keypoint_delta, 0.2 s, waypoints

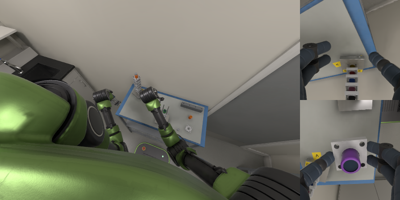R 13 679 355, 0 100 0, -31 0 -95, 46, tips 0 -31 145, 12 32 147, -12 32 147. L -283 727 412, 24 95 19, -64 0 77, 58, tips 0 38 145, 12 -37 146, -12 -37 147. Base. Camera 910, 0 87 49, 100 0 0

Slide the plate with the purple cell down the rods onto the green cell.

R536446480498500482504499511t500508498i500493499m500493499 L500500500497500503503500496t500500500i500500500m500500500 B500500500
